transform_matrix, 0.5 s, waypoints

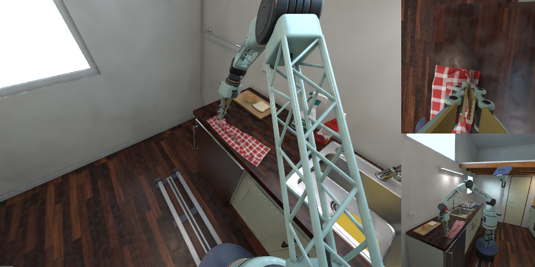R 858 355 204, -19 15 -97, 75 -62 -24, 2. Base. Head 19 48. Camera 54 235 907, 63 21 -75, 32 -95 0
matrix: 0.639 0.746 -0.190 0.858 0.769 -0.621 0.149 0.355 -0.007 -0.241 -0.970 0.204; gripper: 0.002
base: 0.000 0.000 0.000
head: 0.329 0.844

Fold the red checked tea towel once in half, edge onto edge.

matrix: 0.702 0.710 -0.056 0.904 0.712 -0.700 0.045 0.313 -0.007 -0.071 -0.997 0.209; gripper: 0.003
base: 0.000 0.000 -0.001
head: 0.333 0.843
